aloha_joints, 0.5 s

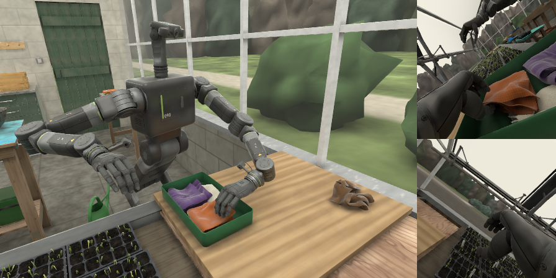R joints -53 67 51 128 12 -25 65, 442 -448 1029, 70 -3 -71, 71 -4 70, 50, tips 15 15 125, 21 79 125, 4 79 126, -12 80 122, -28 81 110. L joints 66 -1 -79 37 -40 59 84, 505 -156 824, -10 -53 -84, 16 83 -54, 30, tips 15 -24 124, 21 -70 126, 4 -69 125, -13 -70 122, -28 -72 109. Torso joints 284. Base. Camera 984 -700 1379, -66 66 -36, 72 69 -4
[1.147, -0.014, -1.379, 0.642, -0.698, 1.037, 1.465, 0.32, 0.015, -0.024, 0.124, 0.021, -0.070, 0.126, 0.004, -0.069, 0.125, -0.013, -0.070, 0.122, -0.028, -0.072, 0.109, -0.924, 1.175, 0.887, 2.230, 0.210, -0.428, 1.141, 0.52, 0.015, 0.015, 0.125, 0.021, 0.079, 0.125, 0.004, 0.079, 0.126, -0.012, 0.080, 0.122, -0.028, 0.081, 0.110, 0.284, 0.000, 0.000, 0.000]

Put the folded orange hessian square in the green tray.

[1.148, 0.019, -1.377, 0.670, -0.696, 1.046, 1.468, 0.31, 0.015, -0.024, 0.124, 0.021, -0.070, 0.126, 0.004, -0.070, 0.125, -0.013, -0.070, 0.121, -0.027, -0.071, 0.109, -0.925, 1.175, 0.888, 2.230, 0.210, -0.427, 1.141, 0.52, 0.015, 0.014, 0.125, 0.021, 0.079, 0.125, 0.004, 0.079, 0.125, -0.012, 0.080, 0.122, -0.027, 0.081, 0.109, 0.284, 0.000, 0.000, 0.000]
